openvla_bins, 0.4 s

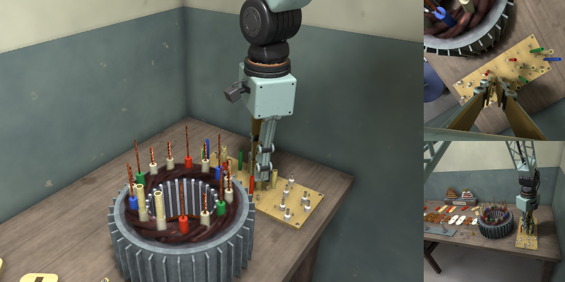R 110 65 845, 1 85 52, -22 -50 84, 13. Camera 565, -1 -85 -52

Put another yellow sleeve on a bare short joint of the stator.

128 119 122 128 128 128 14
